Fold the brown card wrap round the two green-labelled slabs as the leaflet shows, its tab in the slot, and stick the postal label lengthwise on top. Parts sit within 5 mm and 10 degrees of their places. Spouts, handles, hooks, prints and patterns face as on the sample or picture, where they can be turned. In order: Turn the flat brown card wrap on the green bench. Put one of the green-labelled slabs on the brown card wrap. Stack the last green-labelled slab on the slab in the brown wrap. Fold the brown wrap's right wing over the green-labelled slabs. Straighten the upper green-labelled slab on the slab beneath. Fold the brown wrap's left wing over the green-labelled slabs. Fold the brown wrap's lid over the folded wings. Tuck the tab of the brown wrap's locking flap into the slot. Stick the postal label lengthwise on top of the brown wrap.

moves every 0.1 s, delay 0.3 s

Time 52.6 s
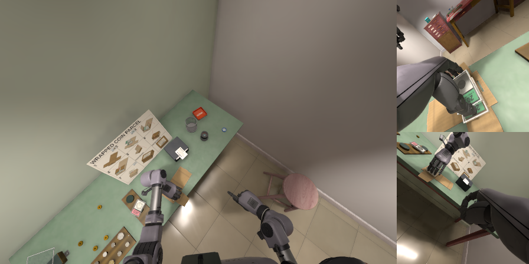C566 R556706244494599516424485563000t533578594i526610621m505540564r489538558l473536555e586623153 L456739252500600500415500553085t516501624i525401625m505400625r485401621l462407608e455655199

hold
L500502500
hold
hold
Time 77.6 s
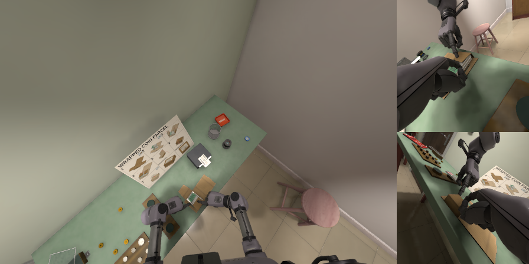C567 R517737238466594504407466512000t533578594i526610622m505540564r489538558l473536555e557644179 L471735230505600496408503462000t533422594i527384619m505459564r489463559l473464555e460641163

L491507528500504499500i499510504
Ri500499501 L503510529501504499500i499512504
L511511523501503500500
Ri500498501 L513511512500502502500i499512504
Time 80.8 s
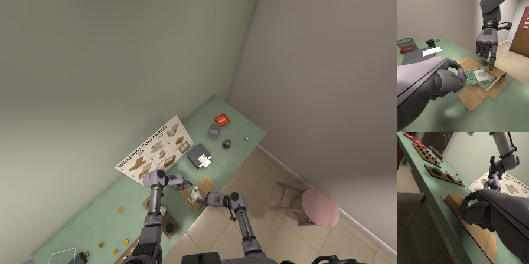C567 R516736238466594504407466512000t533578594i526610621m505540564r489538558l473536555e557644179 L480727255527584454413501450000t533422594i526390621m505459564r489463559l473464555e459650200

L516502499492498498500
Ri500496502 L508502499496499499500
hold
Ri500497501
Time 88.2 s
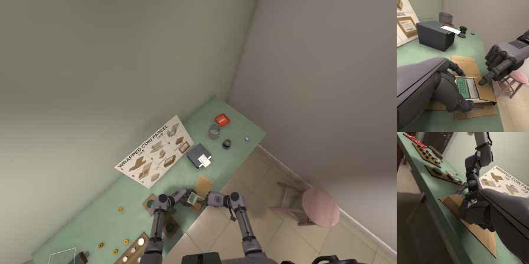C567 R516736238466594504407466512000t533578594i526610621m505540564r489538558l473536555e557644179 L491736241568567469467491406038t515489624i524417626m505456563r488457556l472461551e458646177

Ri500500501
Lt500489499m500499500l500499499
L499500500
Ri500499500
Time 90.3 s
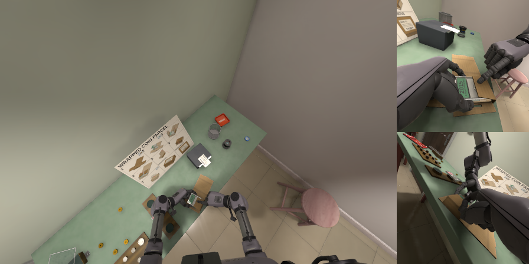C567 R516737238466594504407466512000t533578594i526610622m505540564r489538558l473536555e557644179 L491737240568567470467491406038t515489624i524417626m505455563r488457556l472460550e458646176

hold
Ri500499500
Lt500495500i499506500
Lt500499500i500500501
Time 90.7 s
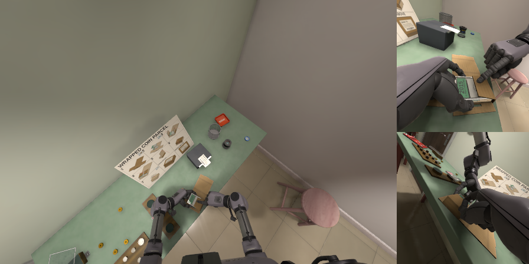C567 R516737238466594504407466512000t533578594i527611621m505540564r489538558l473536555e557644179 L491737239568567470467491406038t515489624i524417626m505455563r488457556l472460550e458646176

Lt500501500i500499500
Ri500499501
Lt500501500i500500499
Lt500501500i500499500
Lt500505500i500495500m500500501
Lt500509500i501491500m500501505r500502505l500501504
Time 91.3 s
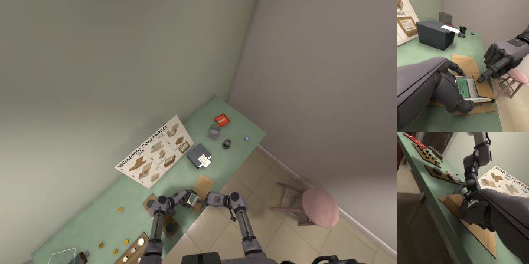C567 R516736238466594504407466512000t533578594i527611621m505540564r489538558l473536555e557644179 L491737239568567470467491406040t515490624i524415626m505455563r488457556l472460550e458646176

Lt500511500i501490500m500501506r500501505
Ri500499500 Lt500511500i501491500m500500506r500500506l500501504
Lt500511500i501491500m500500506r500501505l500501504
Lt501510499i501492499m500501505r500501505l500501504
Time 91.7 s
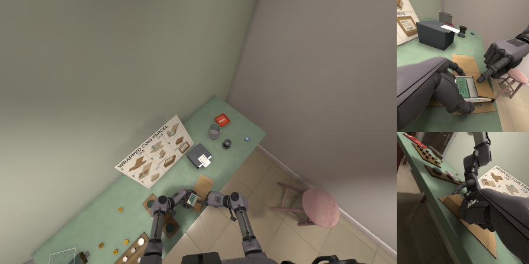C567 R516736238466594504407466512000t533578594i526610621m505540564r489538558l473536555e557644179 L491737239568567470467491406050t515497624i525408626m505456566r488459558l472460552e458646176

Lr500501503l500501504
hold
Lm500500501
Ll500500501
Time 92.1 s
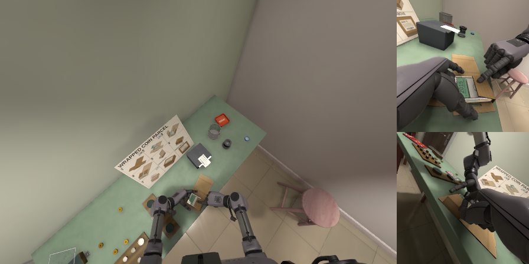C567 R516737238466594504407466512000t533578594i526610621m505540564r489538558l473536555e557644179 L491737239568567470467491406070t515511623i526395625m505456573r489460565l473462558e458646176

Ll500500501
hold
hold
hold
Ri500498501
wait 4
Ri500499500
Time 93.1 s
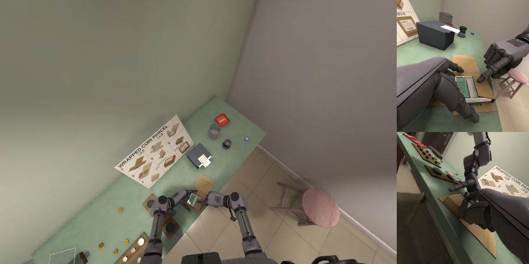C567 R516737238466594504407466512000t533578594i526610621m505540564r489538558l473536555e557644179 L491737239568567470467491406072t516512623i526395624m505457574r489460566l473462560e458646176

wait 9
Ri500499501
hold
hold
hold
hold
Ri500499500 Ll500500499
Ri500500499
Ri500499500
hold
hold
Ll500500501
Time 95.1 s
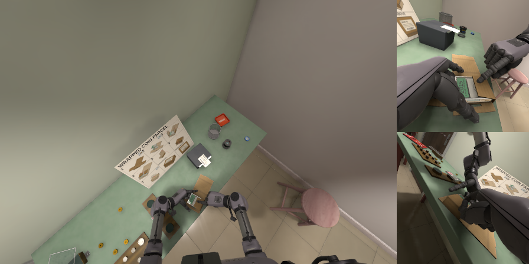C567 R516737238466594504407466512000t533578594i526610621m505540564r489538558l473536555e557644179 L491737240568567470467491406072t515512623i526395624m505457574r489460566l473462559e458646176

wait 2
L500499500
L499496500
L498493501
R501501500 L496490502501501500500
R502501500 L493487504504504502500
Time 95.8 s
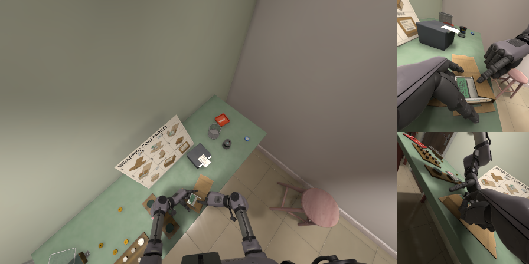C567 R516736238466594504407466512000t533578594i526610621m505540564r489538558l473536555e557644179 L491736240568567470467491406072t515512623i526395624m505457574r489460566l473462560e458646176

R502502499 L490485506507508504500
R503502499 L487485507509512506500
R503502499 L485486508510514506500
R503502499 L484490508511514506500
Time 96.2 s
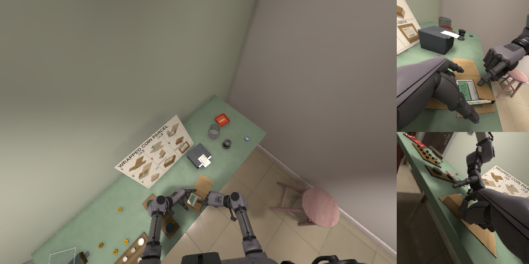C567 R517737238466594504407466512000t533578594i527611621m505540564r489538558l473536555e558644179 L488731241564570470462495408072t516512623i526395624m505457574r489460566l473462560e457645173

R502503499i500497501 L482495508512514507500
R502504499 L480499508512514507500
R502505499 L480501508511514506500
R502504500 L479501507511514507500
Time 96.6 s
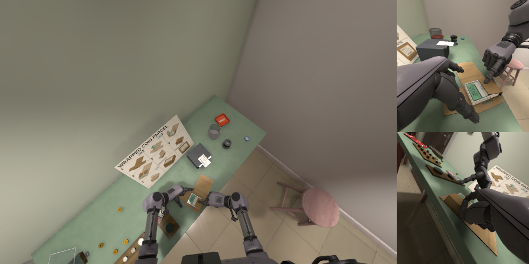C567 R518738238466594505407466512000t533578594i527611621m505540564r489538558l473536555e559644179 L481727244550581470444505418072t516512623i526395624m505457574r489460566l473462560e454646174

Ri499495502 L479502507511514507500
R501502499 L480502507511513507500
L479502507511514507500
Ri499493503 L479502506511514507500
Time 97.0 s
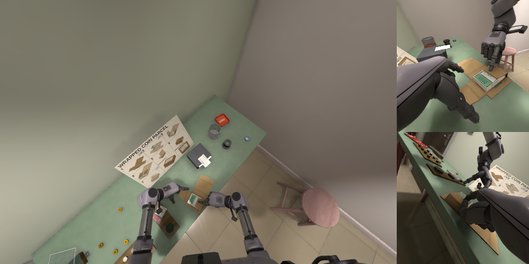C567 R518739238465594504407465512000t533578594i527613620m505540564r489538558l473536555e559644180 L471728248536590476427511432072t516512623i526395624m505457574r489460566l473462560e449647178

Ri499492503 L479502507512514507500
R500502499i499491504 L479502506512514507500
Ri499490504 L480502505511513506500
L482502505510512506500
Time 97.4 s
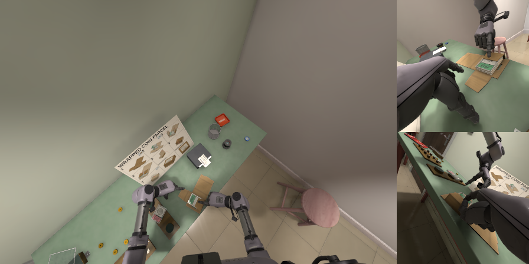C567 R518739238465594505407465512000t533578594i527613620m505540564r489538558l473536555e560644180 L461729251522597486414513451072t516512623i526395624m505457574r489460566l473462560e444647180

Ri499490504 L486502504507509505500
Ri499490504 L492501503504506503500
Ri499489504 L497500501
Ri499489503
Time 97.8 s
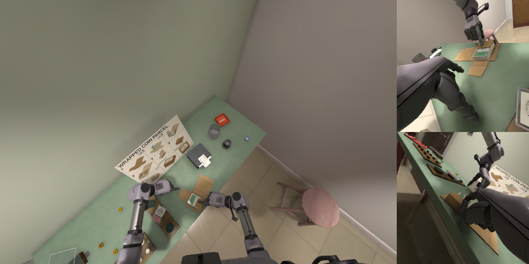C567 R518739238465594504407465512000t533578594i527613621m505540564r489538558l473536555e560644180 L454730254512599497406511468072t516512623i526395624m505457574r489460566l473462560e440648182

hold
L500500500
Ri499489503
Lt505497501i500498499m500500501
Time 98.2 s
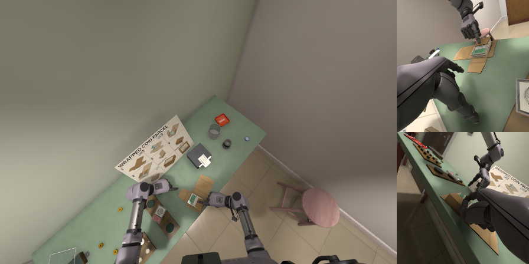C567 R518739238465593504407464512000t533578594i527612621m505540564r489538558l473536555e560644180 L453730254511599498405510471072t516512623i526395624m505457574r489460566l473462560e439648182

Lt532477502i501491496m500501515r500501507l500500501
Ri499489504 Lt555447490i503475486m500471545r500492533l500501513
Lt551422469i504465476m500418543r497451553l496477540
Ri499488504 Lt515414454i503472477m500399512r492407531l487433536
Lt483434461m500427484r492410498l483419508
Ri499487504 Lt477465480r495449480l488442485
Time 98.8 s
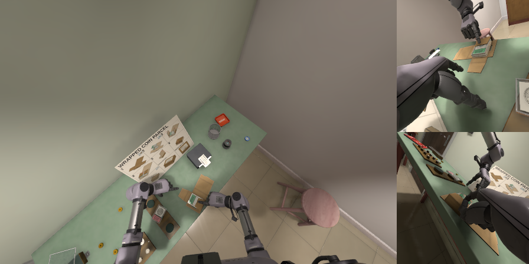C567 R518739238465593504407464512000t533578594i527612621m505540564r489538558l473536555e560644180 L453730254511599498405510470051t563477620i528378616m505444611r489458590l473464569e439648182

Lt486489495i500500499m500494495
Lt495502506i500503503m500524515r501507505l499497497
Lt494511513i498515512m500580513r505554518l505523514
Ri499487504 Lt487517516i497522515m500602472r508595492l514566510
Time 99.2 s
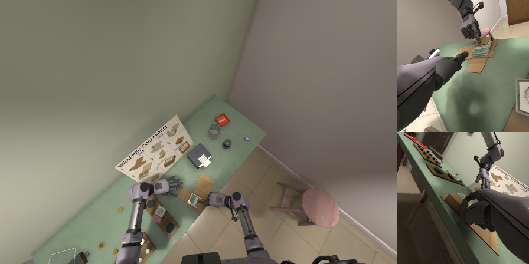C567 R518738238465593504407464512000t533578594i527611621m505540564r489538558l473536555e560644180 L453730254511599498405510470027t560398575i530360601m505353608r481361604l457382589e439648182

Lt478519512m500573443r507585451l516579474
Ri499486504 Lt483515509i499509504m500526451r503543444l510553452
Lt489506501i500503501
Lt497503501i500502500m500500493
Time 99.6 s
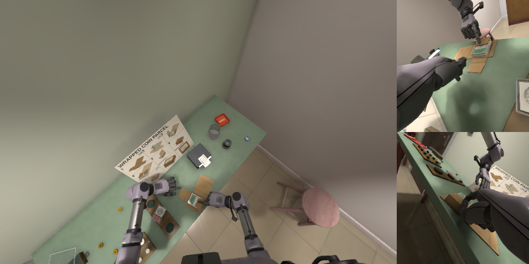C567 R518738238465593504407464512000t533578594i527611621m505540564r489538558l473536555e560644180 L453730254511599498405510470000t548411590i527383619m505451602r488442610l467430603e439648182

Lt498501500i500498499m500499495r500499494l500500495
L502508499i500497498l500500498
L505522498
Ri499486504 L506529498
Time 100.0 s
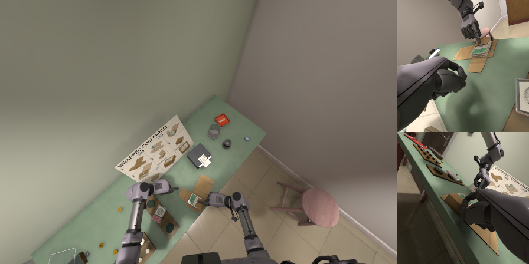C567 R518738238464593504407464512000t533578594i527611621m505540564r489538558l473536555e560644180 L453730254511599498405510470000t534421594i526393624m505461567r489464563l473464556e439648182

L505525499
L503516499
L504507499i500497498
L505504497i500497498
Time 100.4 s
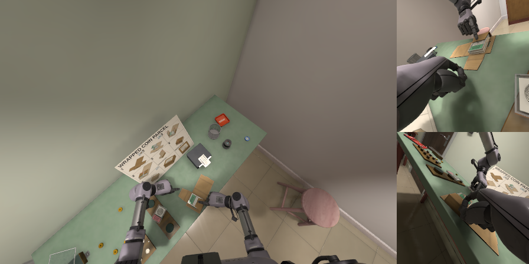C567 R518738238464593504407464512000t533578594i526611621m505540564r489538558l473536555e560644180 L454739253512599498405510470000t533422595i526393624m505460564r489463559l473464555e442649187

L508504495i500497497
L509504495
Li500496496
L503500497i501496496
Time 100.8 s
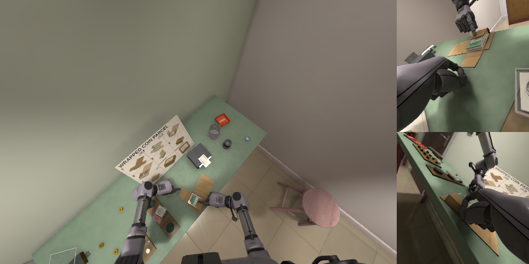C566 R513741234464593505408464513000t533578594i526610621m505540564r489538558l473536555e554647176 L450744250513599498405512472000t533422595i526394624m505460564r489463559l473464555e436652185

L503496497i500498497
L501495498i500497498
L498496500i501495498
L496499502i500496499
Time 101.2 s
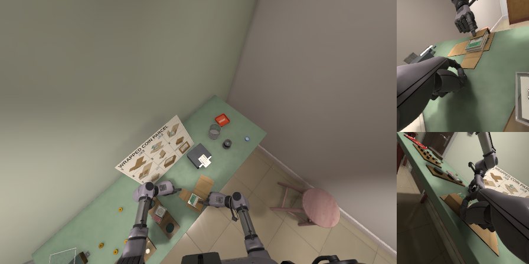C566 R513741234464593505408464513000t533578594i526610621m505540564r489538558l473536555e554647176 L452744250512599498405511471000t533422595i526392620m505460564r489463559l473464555e438652183

L495501503i500496499
L495504502i500501502
L498506501
L501505500i500504503
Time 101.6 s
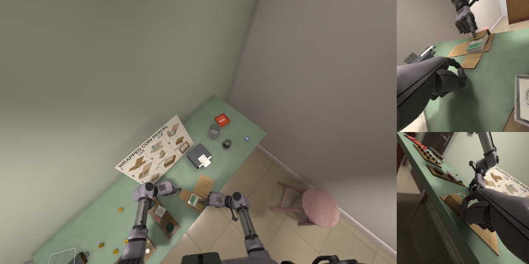C567 R518738238464593504407464512000t533578594i526610621m505540564r489538558l473536555e560644180 L455740253512599498405510470000t533422595i527388618m505460564r489463559l473464555e442649186

L503502499i500501501
Ri499488504 L505501497i500500501
L507502496i500502501
L507502496i500501501
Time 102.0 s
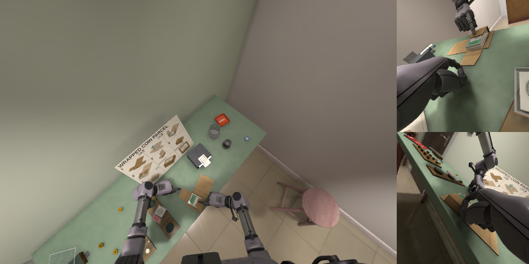C567 R518738238464593504407464512000t533578594i526610621m505540564r489538558l473536555e560644180 L455741253512599498405511470000t533422595i527389620m505460564r489463559l473464555e442649188

L504501497
L503500496501500498500
L503499496502500492500
Ri499488503 L504496495503501489500i500497499
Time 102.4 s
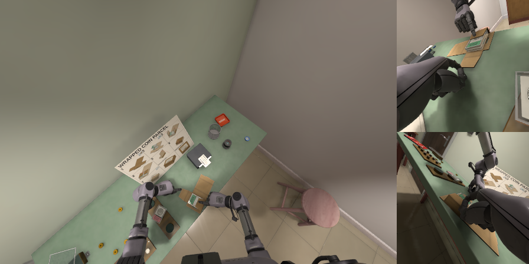C567 R518738238464593504408464512000t533578594i526610622m505540564r489538558l473536555e560644180 L456741253512599498405511470000t533422595i526391622m505460564r489463559l473464555e443649187

L505492497504501490500
Ri499489503 L507491495502500493500
Ri499490503 L509489494
L509491494500501499500i501495498
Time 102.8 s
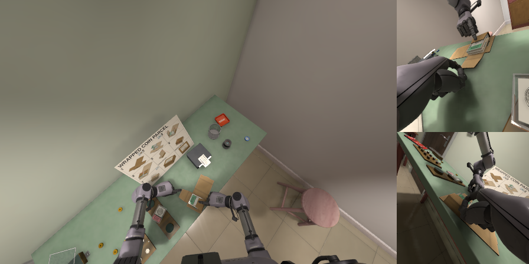C567 R518738238464593504408464512000t533578594i526609622m505540564r489538558l473536555e560644180 L458740252523597502407523471000t533422595i526394623m505460564r489463559l473464555e438648186

Ri499491503 L505495497i501495498
Li501494498
Li501494498
Ri499491502
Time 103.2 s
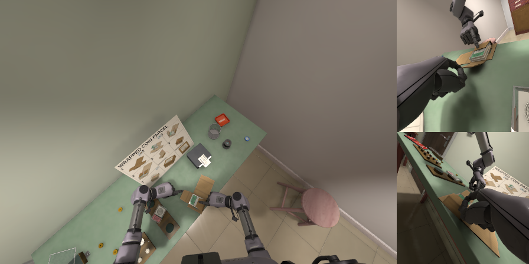C567 R518738238464593504408464512000t533578594i526609622m505540564r489538558l473536555e560644180 L461736250528596503408527471000t533422595i526393622m505460564r489463559l473464555e439648183

Li500496498
Ri499492502 Li500497498
Ri499491503 L501500500i500498499
Li500499499
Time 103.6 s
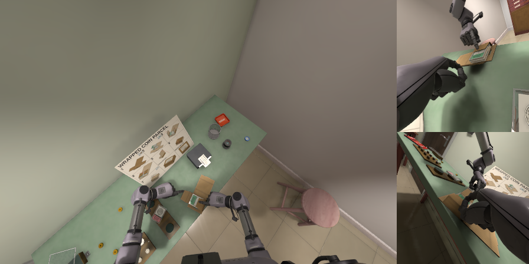C567 R518738238464593504407464512000t533578594i526609622m505540564r489538558l473536555e560644180 L461735250528596503408527471000t533422595i527388621m505460564r489463559l473464555e439648183

Ri499491503 L502499498500499500500
Ri499492503 L504498495500498501500i500500499
L506496490501496502500i500499500
L509493485502494503500
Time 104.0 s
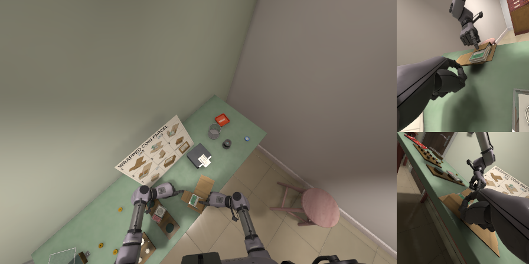C567 R518738238464593504407464512000t533578594i526609621m505540564r489538558l473536555e560644180 L461735250528596503408527471000t533422595i527388620m505460564r489463559l473464555e439648182

Ri499492503 L510491481503493506500i500499500
L511491478504492508500i500501500
L511495475505491510500i500501501
L509500474505490512500i500501501
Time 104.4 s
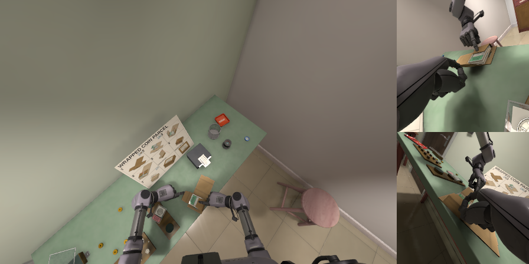C567 R518738238464593504407464512000t533578594i526610622m505540564r489538558l473536555e560644180 L464733246524597507409525466000t533422595i527388620m505460564r489463559l473464555e444645171

Ri499492502 L509503476504491512500
L510505479503492511500
L509506485503495508500
L507505490i500499499
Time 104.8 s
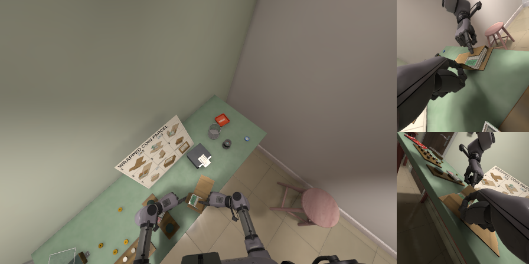C567 R519738238464593504407464512000t533578594i526610622m505540564r489538558l473536555e560644180 L467732236507599515412514454000t533422595i526389621m505460564r489463559l473464555e457637157

L505503494
L503502497500500501500
hold
R500504499500501498500 L502502498499501500500
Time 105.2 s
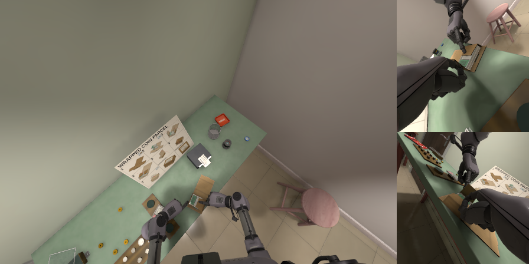C567 R519738238464593504407464512000t533578594i526609621m505540564r489538558l473536555e560644180 L470733231497598519414508449000t533422595i526391622m505460564r489463559l473464555e464634153

hold
Li500497499
Ri499494502 Lt501500500
Lt509496499i501490495m500504512r500501505
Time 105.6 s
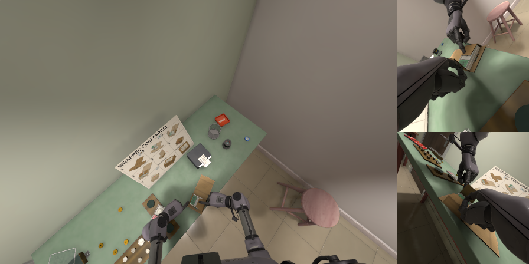C567 R519738238464593505408464512000t533578594i526609621m505540564r489538558l473536555e560644180 L470733231497598519415507448000t533422595i526391622m505460564r489463559l473464555e464634153

Lt517488494i502482490m500483548r500497533l501502511
L502501498t520482488i503473482m500430559r497458560l498485541
Lt515481482i503470479m500392526r492401538l488440546
Ri500496502 Lt505486486m500411492r491399501l482414515
Ri500498502 Li502479484m500458480
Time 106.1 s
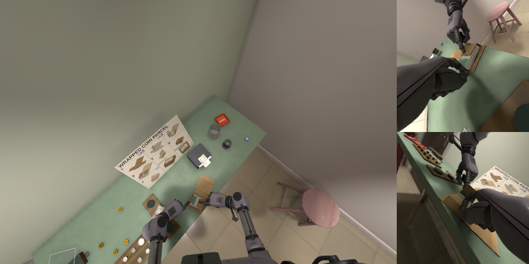C567 R519738238464593505408464512000t533578594i526608621m505540564r489538558l473536555e561644180 L470734230496598519415507448000t547414592i527387619m505456600r489465582l474466562e464634153

Lt496496498i502487488m500489491
R497504500i500497501 Lt498498498i501493492m500492492r499495495l498492492
Ri500497501 Li501495494
Lt498499499i501496494
